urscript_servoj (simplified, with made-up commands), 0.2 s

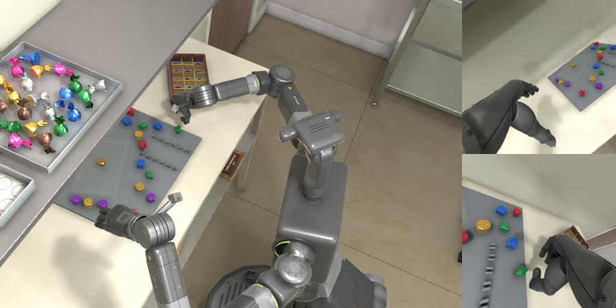R joints 93 64 -80 110 53 -93 83, 524 -365 62, 0 0 -100, 76 -65 0, 14, tips 17 25 106, 18 66 107, 6 43 74, -10 41 65, -21 39 59. L joints 98 58 -50 105 87 -88 30, 495 239 267, 6 -17 -98, -94 33 -11, 96, tips 15 12 123, 21 -106 124, 4 -106 125, -13 -107 122, -28 -104 102. Torso joints 208. Base. Camera 217 907 1495, 5 -63 -77, -96 -24 13
right: servoj([1.6208, 1.1143, -1.3946, 1.9129, 0.9250, -1.6202, 1.4509])
right: rq_move(218)
right: set_thumb([0.017, 0.025, 0.106])
right: set_index([0.018, 0.066, 0.107])
right: set_middle([0.006, 0.043, 0.074])
right: set_ring([-0.010, 0.041, 0.065])
right: set_little([-0.021, 0.039, 0.059])
left: servoj([1.7179, 1.0084, -0.8639, 1.8343, 1.5265, -1.5331, 0.5207])
left: rq_move(0)
left: set_thumb([0.015, 0.012, 0.123])
left: set_index([0.021, -0.106, 0.124])
left: set_middle([0.004, -0.106, 0.125])
left: set_ring([-0.013, -0.107, 0.122])
left: set_little([-0.028, -0.104, 0.102])
set_torso([0.208])
set_base([0.000, 0.000, 0.0000])

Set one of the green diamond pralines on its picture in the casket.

right: servoj([1.6190, 1.0916, -1.4316, 1.9572, 0.9127, -1.6121, 1.4971])
right: set_index([0.017, 0.067, 0.107])
right: set_middle([0.006, 0.043, 0.075])
right: set_ring([-0.010, 0.040, 0.066])
right: set_little([-0.021, 0.039, 0.060])
left: servoj([1.7203, 1.0077, -0.8628, 1.8342, 1.5275, -1.5349, 0.5216])
set_base([0.000, 0.000, 0.0002])
